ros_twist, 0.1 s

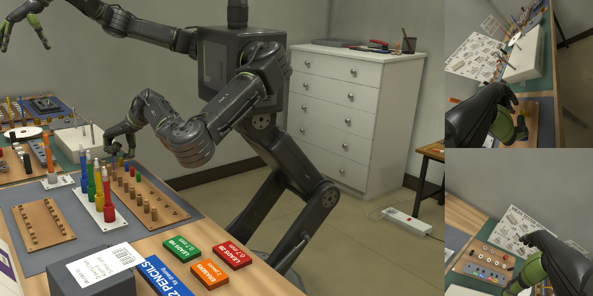R 606 -233 355, 0 0 -100, 100 0 0, 96, tips 15 -12 123, 21 106 124, 4 106 125, -13 107 122, -28 104 102. L 401 -54 27, 14 3 -99, -68 73 -8, 12, tips 18 -28 106, 17 -66 108, 7 -43 74, -10 -40 66, -22 -39 59. Base. Camera 629 1128 505, -41 -84 -36, -90 44 0

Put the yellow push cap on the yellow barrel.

right_twist: {linear: {x: 0.000, y: 0.000, z: 0.000}, angular: {x: 0.00, y: 0.00, z: 0.00}}
right_gripper: {position: 0.096}
right_thumb: {thumb_x: 0.000, thumb_y: 0.000, thumb_z: 0.000}
right_index: {index_x: 0.000, index_y: 0.000, index_z: 0.000}
right_middle: {middle_x: 0.000, middle_y: 0.000, middle_z: 0.000}
right_ring: {ring_x: 0.000, ring_y: 0.000, ring_z: 0.000}
right_little: {little_x: 0.000, little_y: 0.000, little_z: 0.000}
left_twist: {linear: {x: 0.000, y: -0.003, z: -0.051}, angular: {x: 0.00, y: 0.00, z: 0.00}}
left_gripper: {position: 0.007}
left_thumb: {thumb_x: 0.001, thumb_y: -0.051, thumb_z: 0.000}
left_index: {index_x: 0.006, index_y: 0.056, index_z: -0.002}
left_middle: {middle_x: 0.000, middle_y: 0.000, middle_z: 0.000}
left_ring: {ring_x: 0.000, ring_y: 0.000, ring_z: 0.000}
left_little: {little_x: 0.000, little_y: 0.000, little_z: 0.000}
cmd_vel: {linear: {x: 0.000, y: 0.000}, angular: {z: 0.00}}
